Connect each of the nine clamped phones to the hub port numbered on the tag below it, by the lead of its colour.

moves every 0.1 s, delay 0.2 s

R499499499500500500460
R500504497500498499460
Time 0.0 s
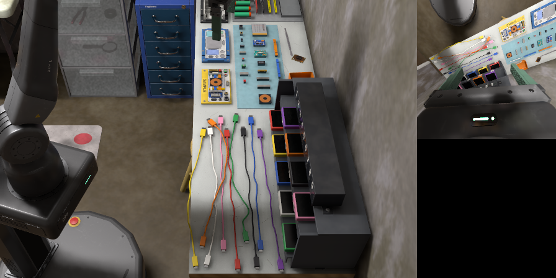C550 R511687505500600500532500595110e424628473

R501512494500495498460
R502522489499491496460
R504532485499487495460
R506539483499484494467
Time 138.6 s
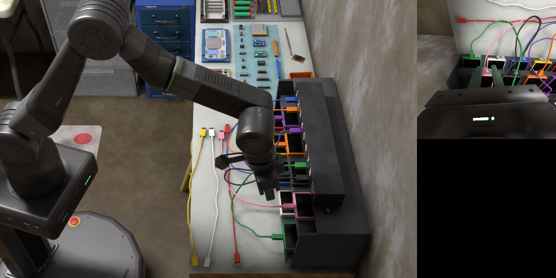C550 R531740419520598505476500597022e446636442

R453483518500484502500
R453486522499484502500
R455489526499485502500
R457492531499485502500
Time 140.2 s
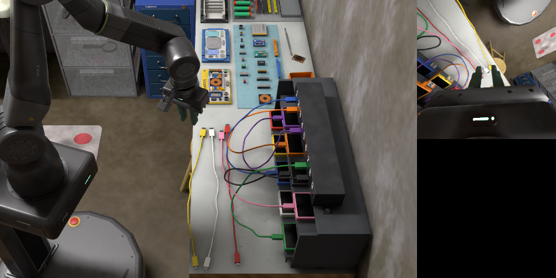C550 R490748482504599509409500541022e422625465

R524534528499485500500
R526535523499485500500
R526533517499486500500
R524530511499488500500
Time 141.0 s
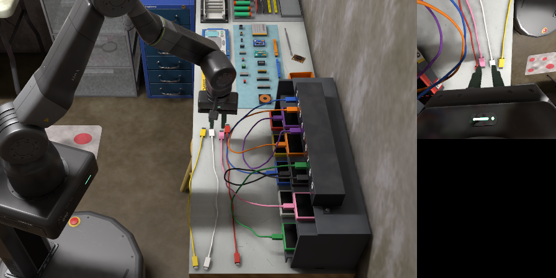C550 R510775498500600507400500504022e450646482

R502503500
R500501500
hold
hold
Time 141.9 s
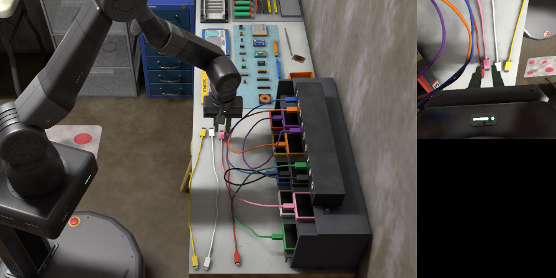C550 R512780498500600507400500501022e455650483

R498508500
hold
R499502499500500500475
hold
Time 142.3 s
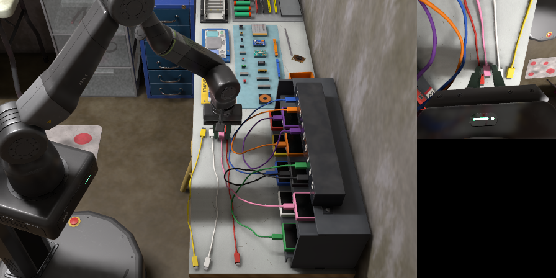C550 R512785497500600507400500501025e456652484

hold
hold
hold
hold
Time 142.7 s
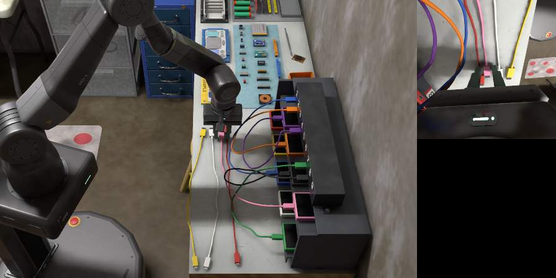C550 R512785497500600507400500501015e457652484

hold
hold
R494493499500501500500
R488483499500503500500
R477472496500509500500
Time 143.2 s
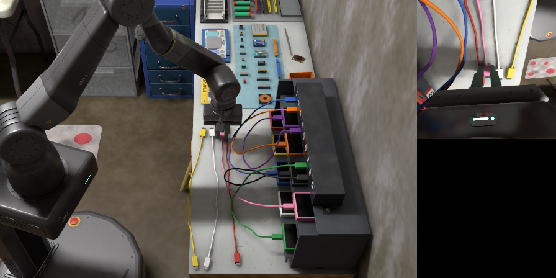C550 R511783497500600507400500503015e456651484

R468467493500515500500
R464464488500518500500
R465464483500519501500
R469463478500519501500
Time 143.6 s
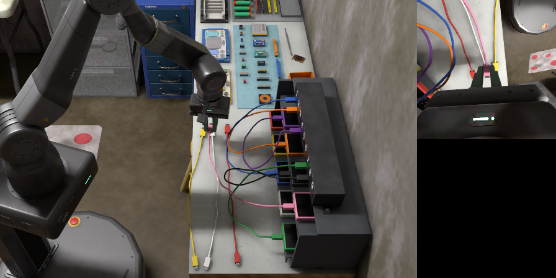C550 R497769493502600507403500525015e442639479

R475463474500519500500
R484462469500520500500
R494462466500520501500
R507464465500519501500
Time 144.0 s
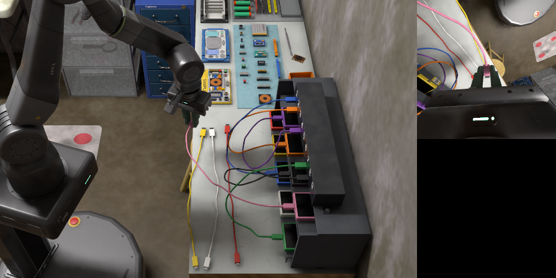C550 R488752482504600507415500553015e425627469

R519468466499519500500
R529473468499519500500
R536477472500519500500
R542482476500519500500
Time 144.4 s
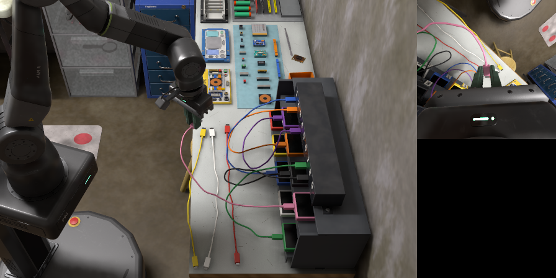C550 R497739467505600505434500575015e420624460

R545486479499519500500
R547491483500519500500
R549494486500519499500
R550497488500519499500
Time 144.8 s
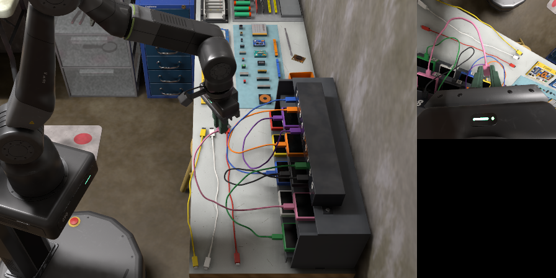C550 R518734459506600504458499591015e432628458

R550499491500519499500
R549503493500519499500
R547506496500518499500
R539508498500515500500
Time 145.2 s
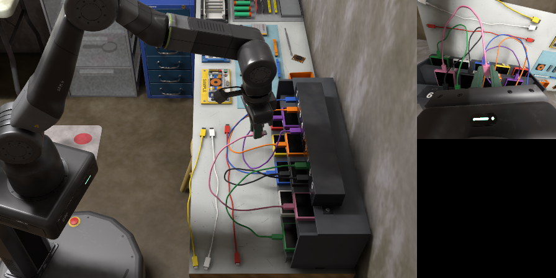C550 R540734455507600501486499599015e448638458

R529509499500511500500
R518508499500506499500
R510506499
R505503500
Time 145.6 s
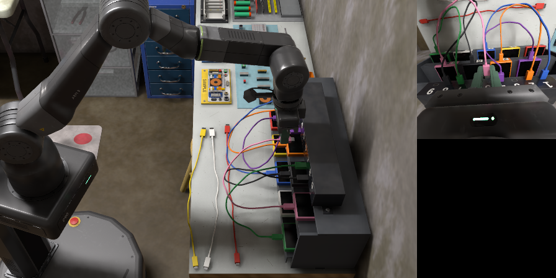C550 R552738454507600500500500600015e460648459

R502502500
hold
hold
hold
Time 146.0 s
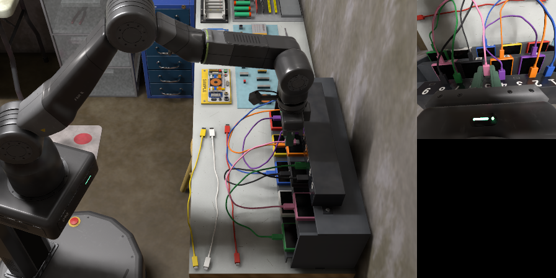C550 R553739455507600500500500600015e462650459

hold
hold
R498499499
hold
hold
R499499499
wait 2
R501499499
R503499499
R504499499
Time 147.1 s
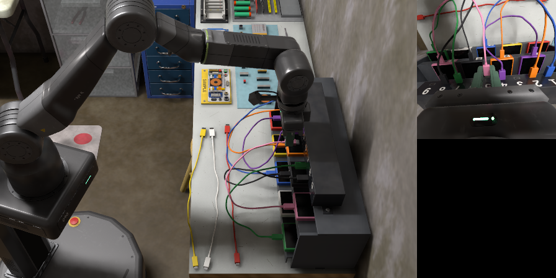C550 R554739454507600500500500600015e462650459

R503499500
R503499500
R504499500
R506499499
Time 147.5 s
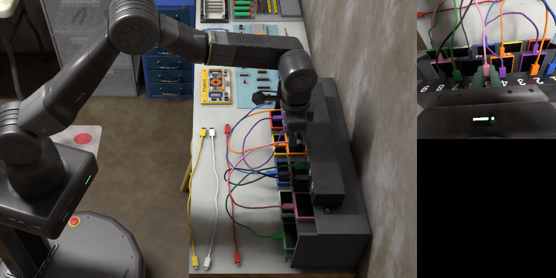C550 R556739454507600500500500600015e463652459

R509499499
R510499499
R510499499
R511499499
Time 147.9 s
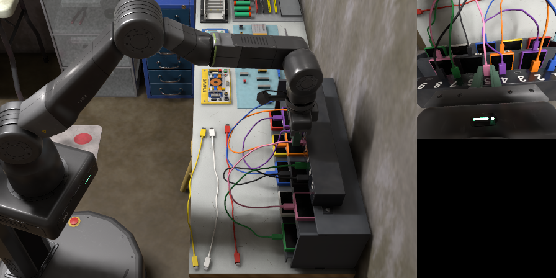C550 R558739454505600501500499600015e466655459

hold
hold
hold
hold
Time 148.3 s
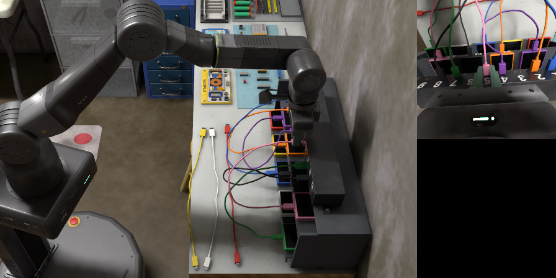C550 R558739454504600501500499600015e467656459

R505499499
R502499499
R499499499
R497499499
hold
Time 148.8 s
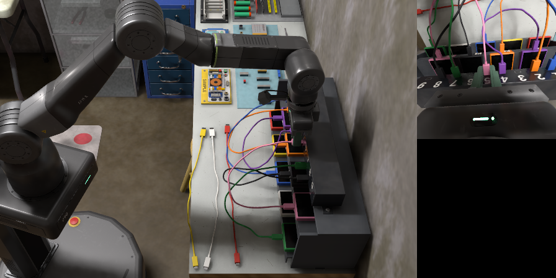C550 R558739454507600501500499600015e466654459

hold
R497499499500500500510
R497499499500500500507
hold
hold
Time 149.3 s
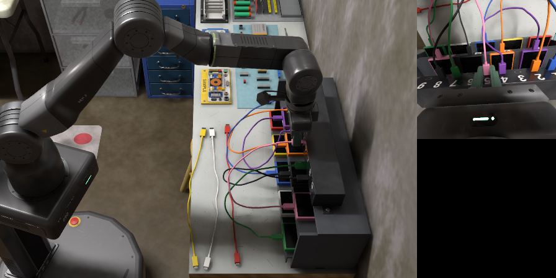C550 R558739454508600501500499600015e465653459

hold
hold
hold
hold
R496490499500501500500
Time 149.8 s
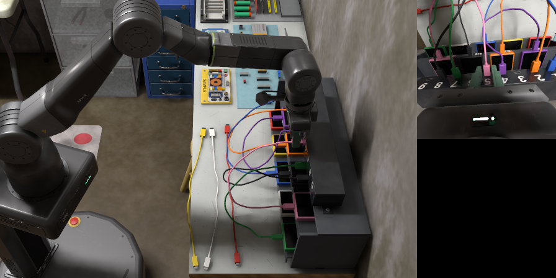C550 R557739454507600501500500600022e465653459

R492479499500503499500
R485466498500508498500
R479459495500514498500
R471463486499517497500
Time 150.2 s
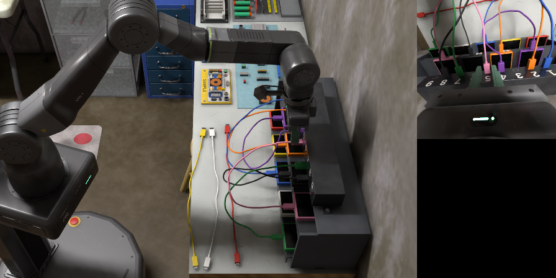C550 R553729454509600500509500600022e460648459

R465473476499518497500
R462488468500518497500
R463503464499518497500
R464513462499518498500
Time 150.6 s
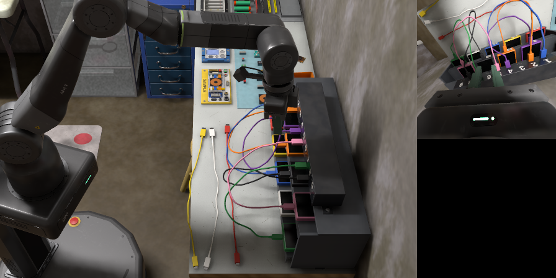C550 R540720445513599496532499595022e444635455

R465518463499517498500
R466521463498517498500
R467523465498518498500
R468526466498518498500
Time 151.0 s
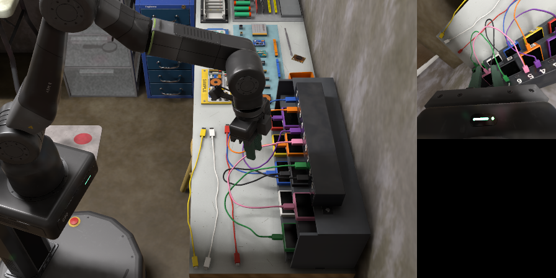C550 R525728429515599491556499583022e435630450

R469528466497518498500
R470530466497518498500
R472532468497518498500
R473534469497518498500
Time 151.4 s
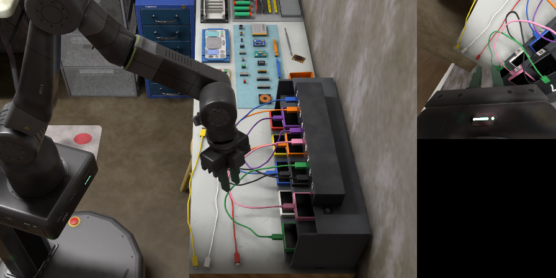C550 R512740414514598484576500564022e432628445

R473535471497518498500
R475537472497517499500
R477539475497517499500
R481539479497516499500
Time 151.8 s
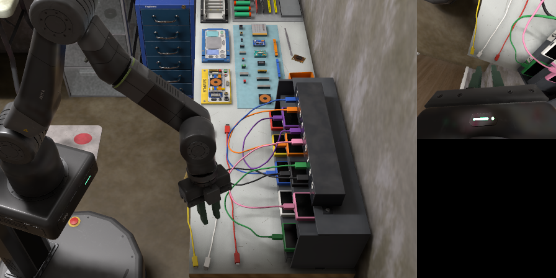C550 R501756401511596476591500542022e438632440

R485536484498515499500
R490531489498512499500
R493525493498509499500
R496517497499506500500
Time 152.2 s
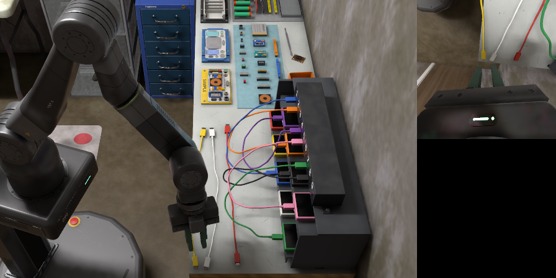C550 R494774393506595471598500519022e448639435

R498511500499503500500
R499505500
R499502500
R500500500
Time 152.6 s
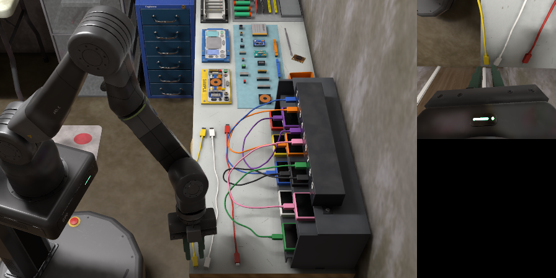C550 R493778393504595469599500515022e452642433

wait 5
R500499501
hold
hold
hold
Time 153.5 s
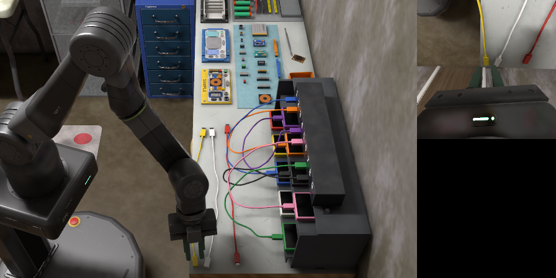C550 R494778393504595469599500515022e453643433

R499508502500501500500
R499516503
R499518502
R499514501
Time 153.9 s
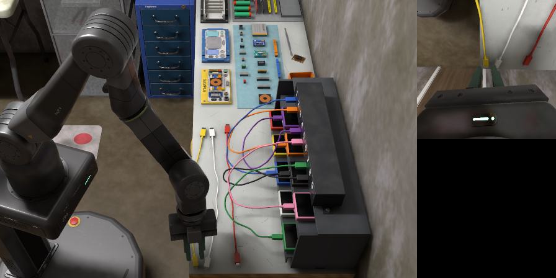C550 R494783394504595469599500514022e455645433

R499508500
hold
R499502500501500500478
hold
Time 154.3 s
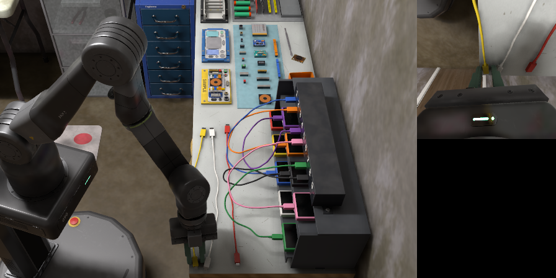C550 R494785394505595469599500514022e458647432

hold
hold
hold
hold
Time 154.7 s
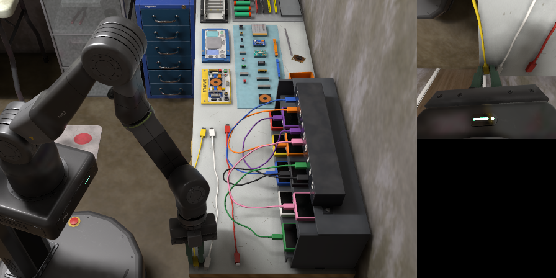C550 R494785394505595470599500514012e458647432

hold
hold
R497494504500499500500
R496486511500497500500
R495479524499492500500
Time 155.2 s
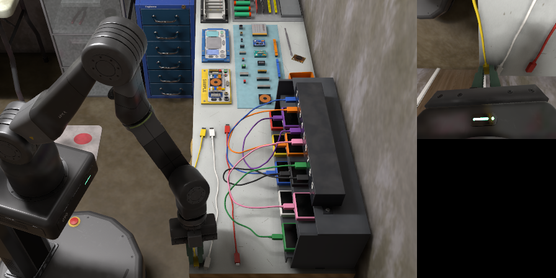C550 R493785394505595470599500515012e457647432

R494477537500486500500
R493479545500483500500
R494481547500483500500
R497482548501482500500
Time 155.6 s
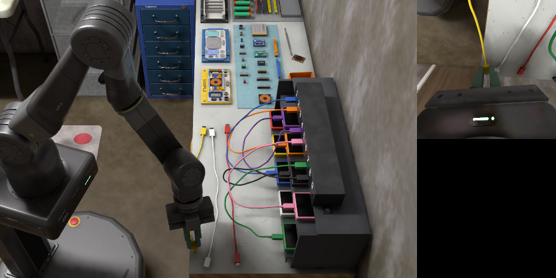C550 R492777406509595470596500529012e448638442

R500483548501482500500
R502483548500482500500
R504483549500482500500
R507484548501482500500
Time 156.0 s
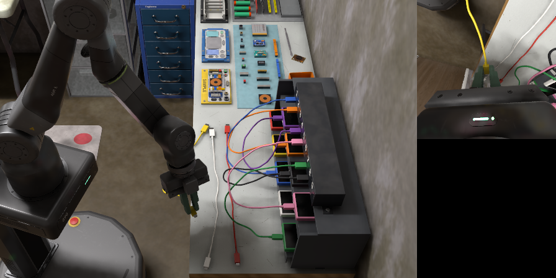C550 R492768430518595474582500557012e439632454

R511485547501482500500
R515486546501482501500
R519487545500482501500
R525490542500482500500
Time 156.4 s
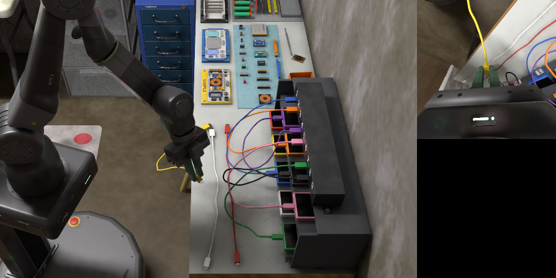C550 R496762448523595479566500575012e432629463

R530493539501482500500
R536498534501482500500
R540503530500482500500
R543509524500482499500
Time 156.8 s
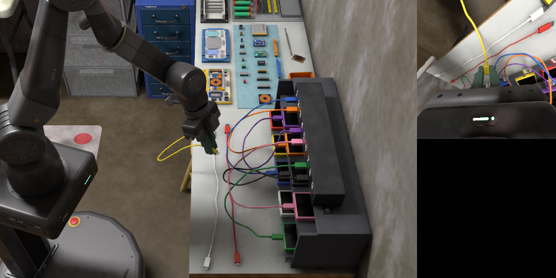C550 R508758466527595487543500590012e436632469

R544514518501482499500
R542518512501483500500
R538521509500484500500
R529520506500487499500
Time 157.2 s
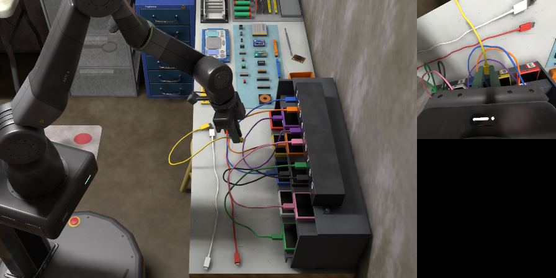C550 R527763476530595495518500598012e449642473

R520516504500491499500
R512511503500495499500
R508508502
R504504501
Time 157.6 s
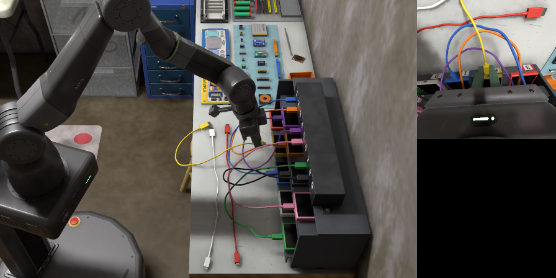C550 R539772479530595500500500600012e458650474

R501501500
hold
hold
hold
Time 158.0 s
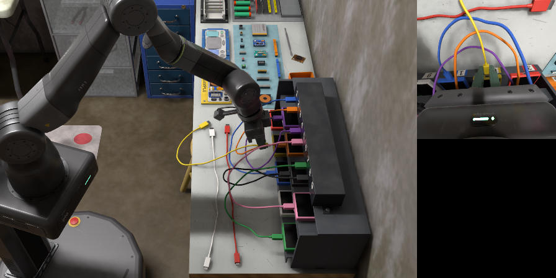C550 R541774480531595500500500600012e459651475

hold
R499499499
hold
R498499499
R498499499
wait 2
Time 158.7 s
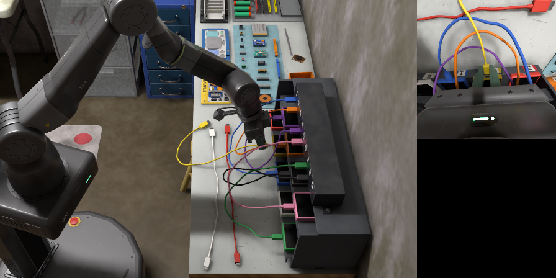C550 R541774479531595500500500600012e459651475

R501499499
R504499499
R504499499
R503499500
R503499500
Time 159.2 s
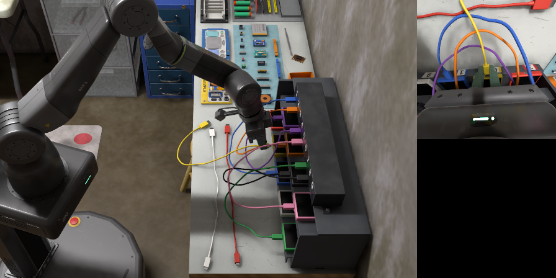C550 R542774479530595500500500600012e460652475

R504500500
R506499499
R508499499
R509500499
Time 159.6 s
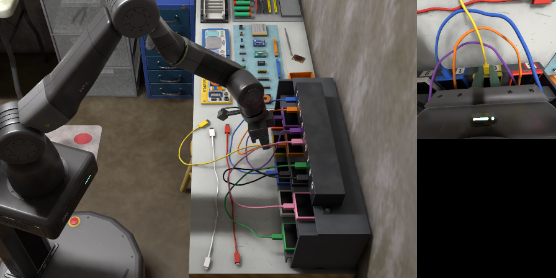C550 R544774479530595500500500600012e461653475

R511500499
hold
hold
R507500500
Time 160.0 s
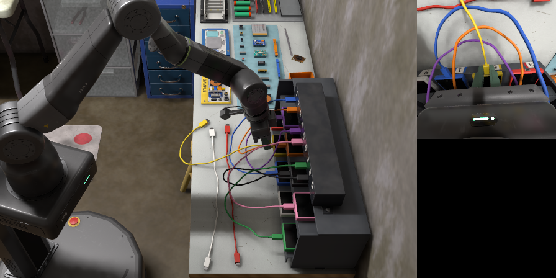C550 R545774479528596500500500600012e462654475

R503500499
R500500499
R498500499
R498500499
